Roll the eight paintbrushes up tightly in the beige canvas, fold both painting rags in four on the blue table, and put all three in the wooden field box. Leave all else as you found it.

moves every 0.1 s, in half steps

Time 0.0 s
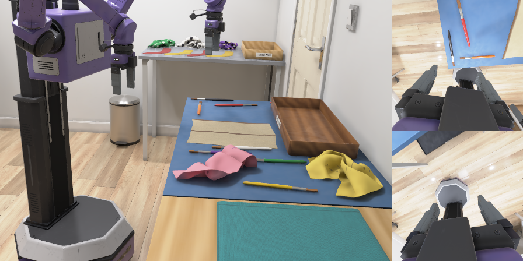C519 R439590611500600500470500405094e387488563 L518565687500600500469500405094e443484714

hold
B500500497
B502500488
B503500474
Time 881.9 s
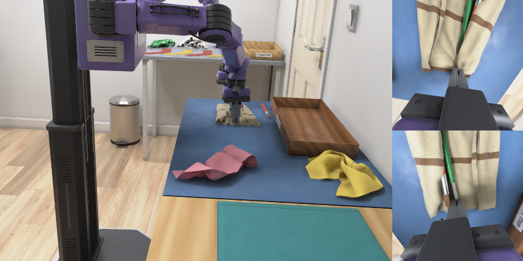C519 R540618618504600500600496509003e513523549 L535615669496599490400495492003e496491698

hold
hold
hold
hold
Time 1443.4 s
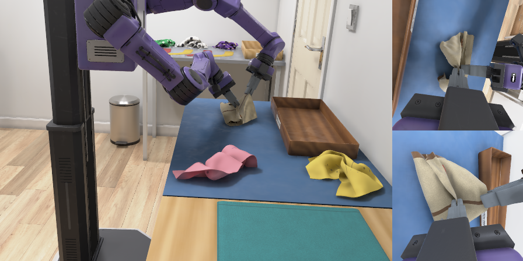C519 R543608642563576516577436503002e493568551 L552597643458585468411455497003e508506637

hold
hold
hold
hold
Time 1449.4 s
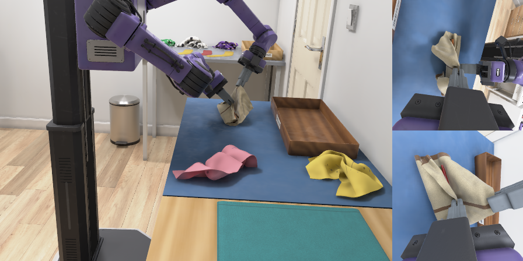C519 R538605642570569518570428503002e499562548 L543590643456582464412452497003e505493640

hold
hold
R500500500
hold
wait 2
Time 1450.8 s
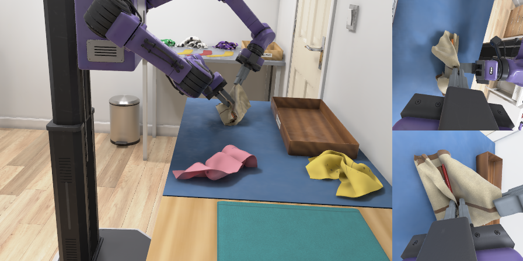C519 R537607642570569518570428503008e499562549 L541588643456583464412452497003e504490639

R500502500500500500505
hold
hold
R499498498
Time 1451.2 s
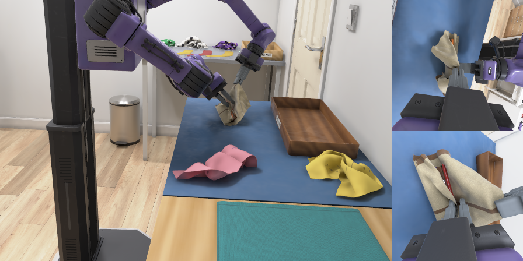C519 R537607642570569518570428503013e499562549 L541588643456582464412452497003e504490639

R495494494
R489486488500500503500
R482476473500500506500
R476468457499500511504e500510457
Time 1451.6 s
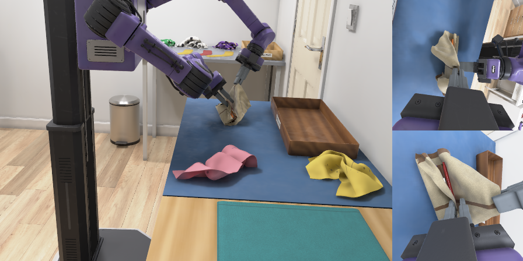C519 R536606641570570518570429504013e499562546 L541588643456582464412452497003e504490639

R476468439499502520500e498510443 L492500499
R479472428498502525500e497508436 L482500500502500496500e491480502
R486476422498504531500e499502435 L465502499502502490500e480460501
R491480423496504532503e498498440 L449506499502502485500e470444505
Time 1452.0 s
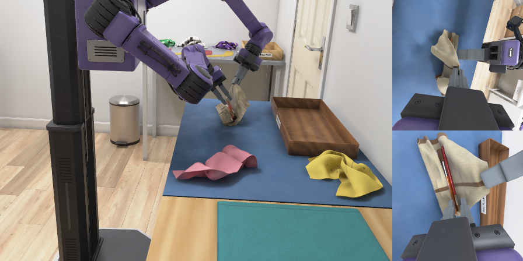C519 R532600629560578517579439503017e499564536 L539588643458584465411454497003e502487639

R498484433495504534500e500496452 L436512500503502479500e461434507
R505486442495504534500e504492465 L433518500505502475500e458434507
R513490451495504534500e506488473 L435526498506502471500e459440514
R519492455495504534500e507486481 L438534499508504469500e465450515
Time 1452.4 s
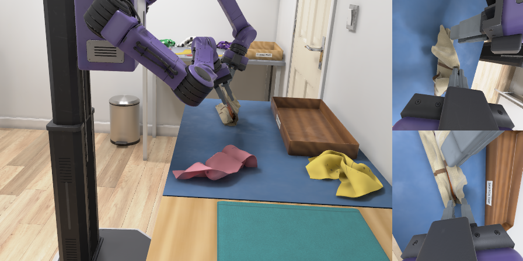C519 R533598619544589513589455503020e499563529 L528591642470589467406467497003e496477640

R523494459495504534500e509484489 L443540499509502471500e472462514
R522494468495502534503e510482496 L449544499512502471500e482472519
R520496477495502531500e512484505 L456550498512502471500e492480533
R516500488497502530500e511486512 L462552499513502470500e503488546
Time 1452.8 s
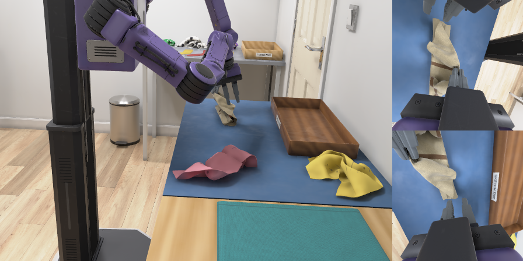C519 R536597613528595510596472503023e501560528 L520597642483594472402482497003e492471644

R512504495497500524500 L472554501513502470500e513500558
R507504499499500517500 L479554503513500470500
R504502499 L486554502513500470500
L490552501513500473500
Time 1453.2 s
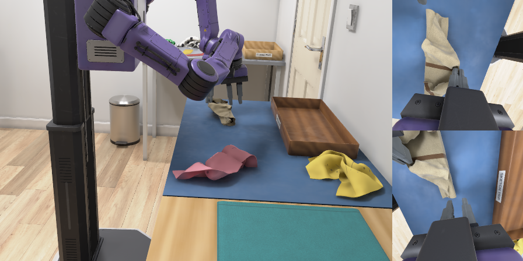C519 R538597612515599509599485503023e502559530 L515608641502598480400501497003e496472657

L500548503513500473500
L510540505512498474500
L514530504510498478500
L515518502507498483500
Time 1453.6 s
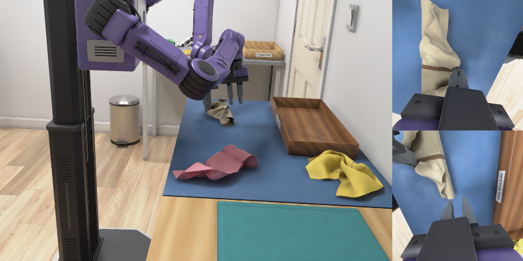C519 R538597612515599509599485503023e502558530 L515615642516598487401516497003e500485682

L511510498
hold
hold
R500500500498500501500
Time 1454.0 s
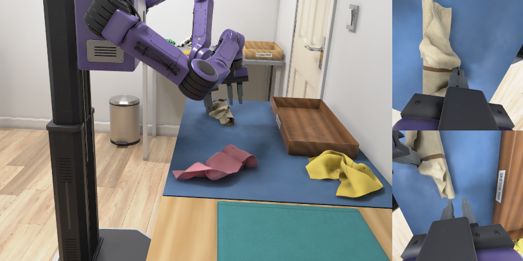C519 R538597612515599509599485503023e502558530 L517617642520597489402520497003e501488685

hold
hold
hold
R498502504500498500500 L498500501498502494500
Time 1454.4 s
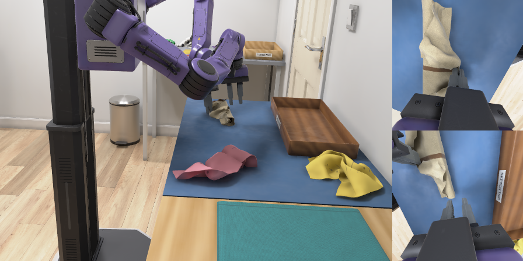C519 R538597612514599508599485503023e502558530 L517617642520597489402520497003e501488685

R496502511503494500500 L498500501494502487500
R494504521504486502500 L497500500489504478500
R494506529504480502500 L498498501484506472500
R493506535504476502500 L498498501482506468500
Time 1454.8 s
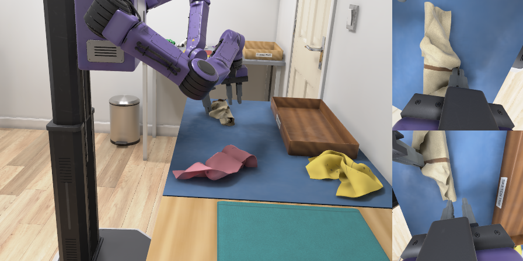C519 R537598615513599511598486510023e502559531 L516616642531593482405531498003e498494697

R493508538507474502500e494510524 L500496500481506466500
R493508538507472502500e494512524 L499496496480508465500e427596608
R493508538507472502500e494512524 L497496487480508467500e392626620
R492506533506476500500e497508521 L493496474479508473500e372648612
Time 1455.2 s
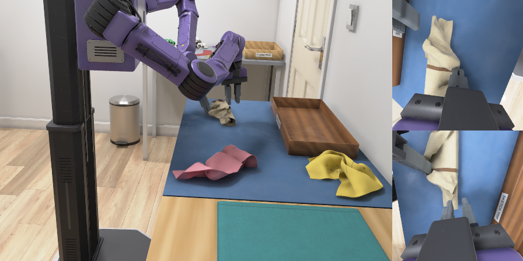C519 R536600622509598516596487526023e501560535 L516616640547583470412548498003e486510715

R494504532506480500500e496506520 L497496484484504479500e359642591
R494504529506480500500 L503498516493502482500e361608563
R494506529505478503500 L506500532501498489500e398560538
R492506533505476503500
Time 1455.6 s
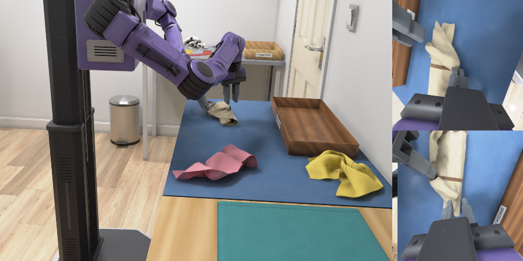C519 R535600627506598520592487537023e501561539 L516616641554578466417556497003e465530728

R493508535505474503500
R493506535507476502500
R497506527506480500500
R496502520504486499500
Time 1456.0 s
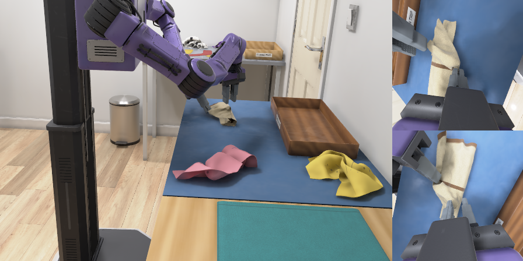C519 R534602633502597524586487549023e501561543 L516616642554577467417556496003e462530728

hold
hold
hold
hold
R499500498498496501500
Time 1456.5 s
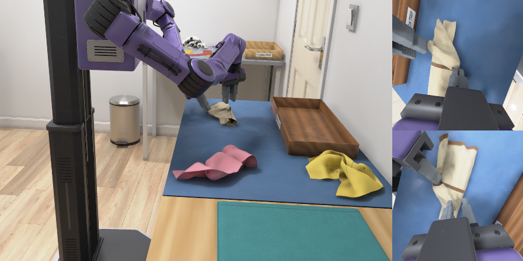C519 R534602633502597524585486550023e501561543 L516616642554577467417556496003e463530728

R499500498497490500500e500502506
R499500496495480497500
R500502494493472495503
R500502494492466494500
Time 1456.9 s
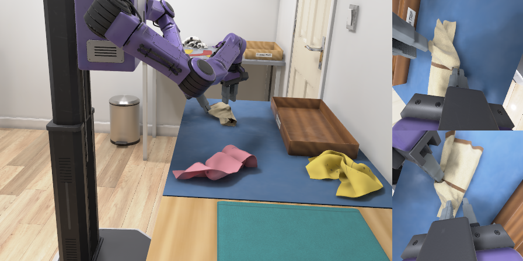C519 R534602633501598522580486559026e501560544 L516616642554577467417556496003e462530728

R499504493490466495500e501494510
R499504493490464495500
R499506493490464495500
R500508494492464494500
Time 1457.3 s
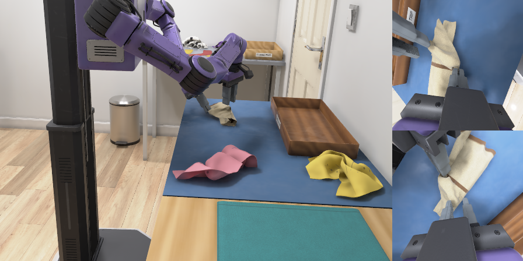C519 R534603632500599516563488576026e501559546 L516616642554577467417556496003e463530728

R499510496492466494503e501500510
R499516496492466494500e498504510
R498522494492470494500e495506510
R500528494495480497500e494506505
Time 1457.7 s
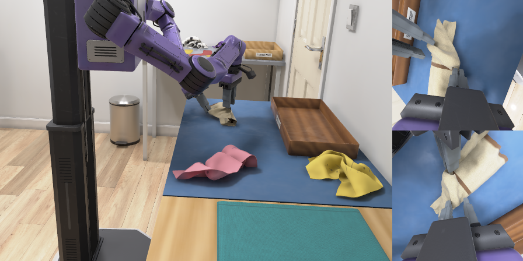C519 R534606631501599511547490588029e501559547 L516616642554577467417556496003e462530728

R499532496496490498500e494508502
R500524497e496508501
hold
R500504500
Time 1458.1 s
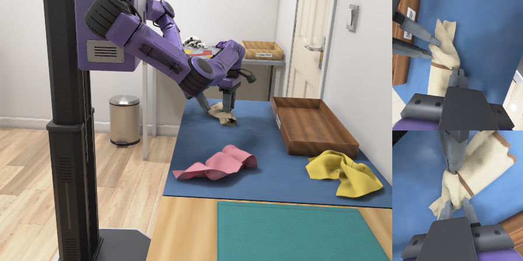C519 R534609630501599510545491589029e501560548 L516616642554578467417556496003e462531728

hold
hold
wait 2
R500500500500500500496
hold
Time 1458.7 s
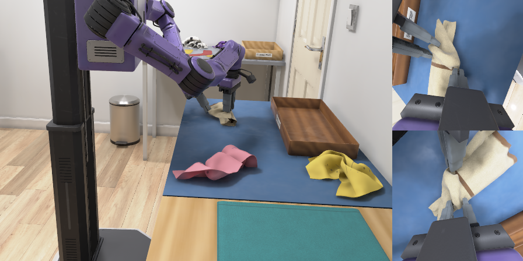C519 R534609630501599510545491589025e500560548 L516616642554577467417556496003e462531728

R500498500500500500496
hold
R499498498500500500496
R499500498
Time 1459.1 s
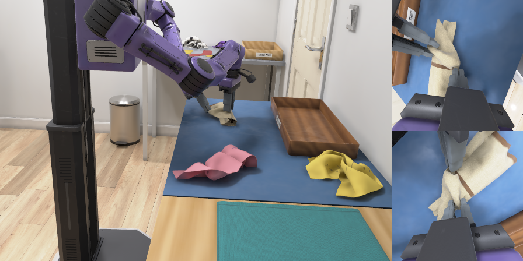C519 R534609630501599510545491589018e501560548 L516616642554577467417556496003e462531728

hold
hold
R500500500500500500496
hold
R500500500500500500496
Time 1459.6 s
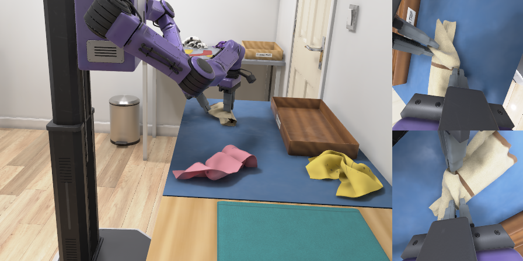C519 R534609630501599510545491589014e501560548 L516616642554577467417556496003e462531728

hold
hold
hold
R500500500500500500497
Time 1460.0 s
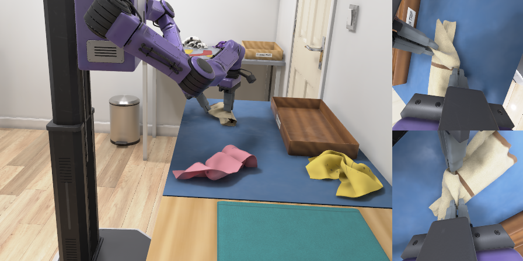C519 R534609630501599510545491589009e501560548 L516616642554577467417556496003e462531728

hold
R500500500500500500497
hold
hold
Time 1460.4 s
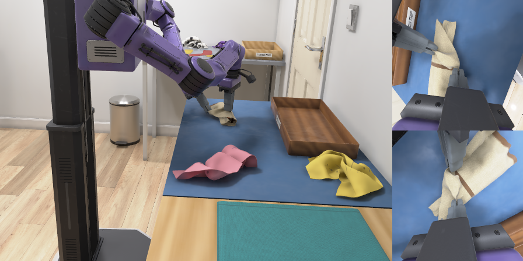C519 R534609630501599510545491589003e501560548 L516616642554577467417556496003e462531728

R500500500500500500505
hold
hold
hold
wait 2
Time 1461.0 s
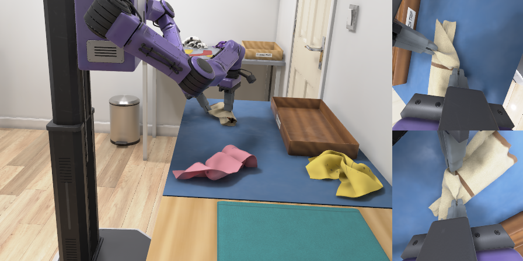C519 R534609630501599510545491589003e501560548 L516616642554577467417556496003e462531728

R497492497502504499500
R498484494503508500500
R495472488504516499500
R491464484504524499500e502500472
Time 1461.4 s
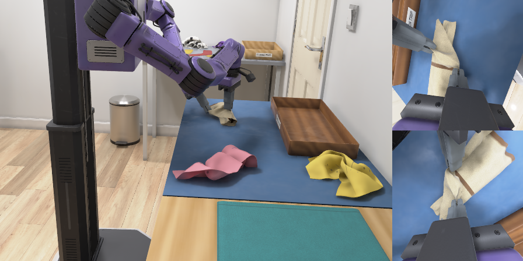C519 R533607630501599511548489587003e501560546 L516616642554577467417556496003e462531728

R484466479506532498500e501504465
R480474475504536499500e498506462
R479486473504538499500e497508460
R478494472503538497500e494508463
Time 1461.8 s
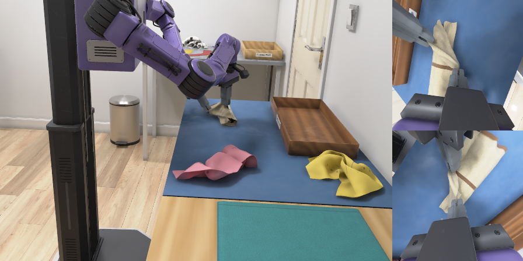C519 R530603626505599514564486575003e501561540 L517615642554577466418556496003e462530728

R477498470503540497500e493510464
R477500470503540497500e491510465
R475504471502540499500e491510468
R475506471500540497500e491510471
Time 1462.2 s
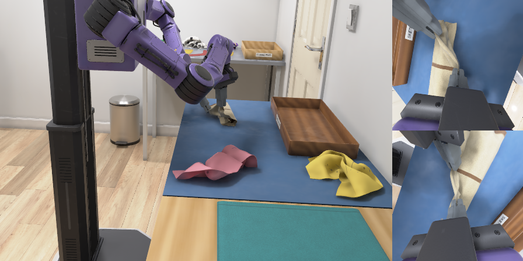C519 R526603622509598515579484559003e499563533 L516615641554577466418556496003e462530728

R475514474502538496500e488512471
R473522475502538496500e485516473
R477530477502538496500e482518476
R482536479500540494500e481520482 L500502503502500499500
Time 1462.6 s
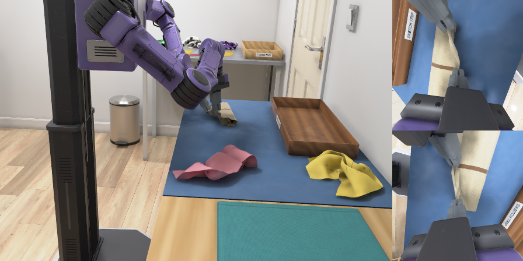C519 R521606618515598513590481539003e497565529 L516615641554577466417556496003e462530728

R490540482500538494500e481520487
R494542487500534494500e482520492
R499534493500526494500
R500526494500518497500
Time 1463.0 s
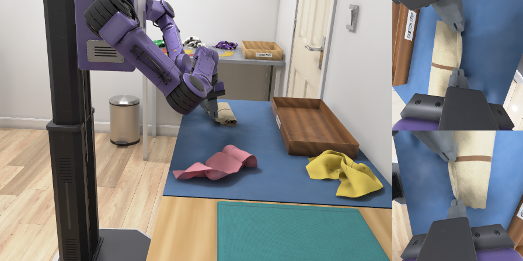C519 R520612616519598511595479522003e494569527 L516616641554577466418557497003e462531728

R502514496500510497500
hold
hold
hold
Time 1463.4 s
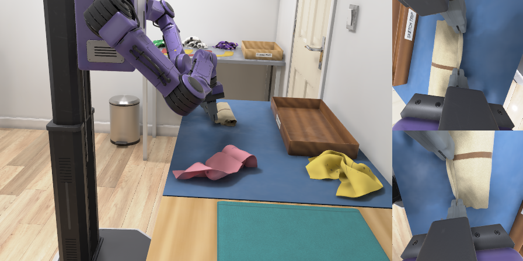C519 R520615615521597510596477516003e494569527 L516616642554577466418557497003e462531728

hold
hold
hold
hold
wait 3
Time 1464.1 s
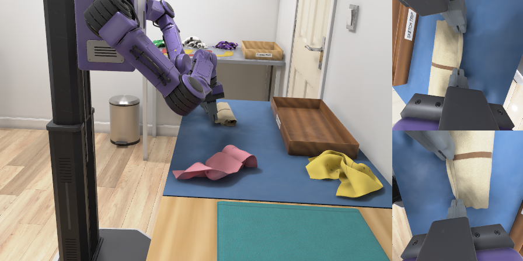C519 R520615615521597510596477516003e494569527 L516616642554577466418557497003e462531728

hold
hold
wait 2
L500500503500500500510
L500500503500500500506
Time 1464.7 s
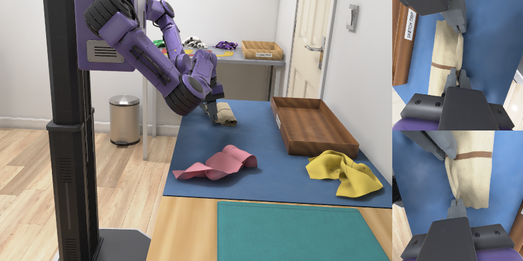C519 R520615615521597510596477516003e494569527 L516616642554577466418557497013e462531728

hold
hold
L499500498500500500497
hold
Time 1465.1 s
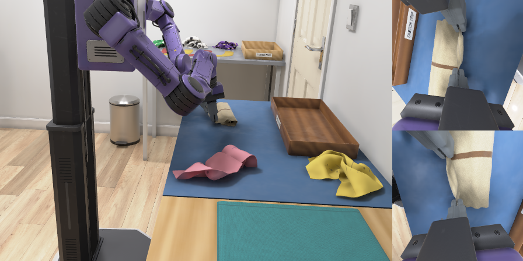C519 R520615615521597510596477516003e494569527 L516616642554577466418557497003e462530728

L499500498500500500511
hold
L500498500500500500503
L498494501501500502500
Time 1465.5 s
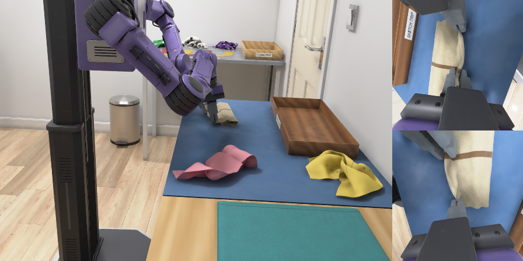C519 R520615615521597510596477516003e494569527 L516616642554577466418557497015e462531728

L494488502504498505503
L490476506506496510500
L484464512510494515500
L485460519513494521500
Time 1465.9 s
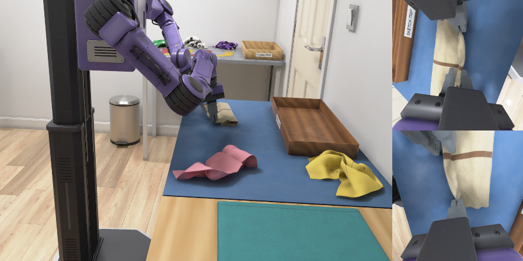C519 R520615615521597510596477516003e494569527 L515612643551580470415553497018e461529729

L488464526514494525504
L495472534514494528500
L497478542514494528503
L501482550514496528500
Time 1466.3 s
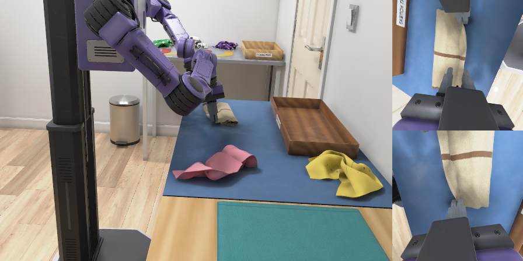C519 R520615615521597510596477516003e494569527 L513606649538590479408538497025e458525730

L502484554512496526500
L502488557512496526500
L502494557514496528503
L505498557514496528500
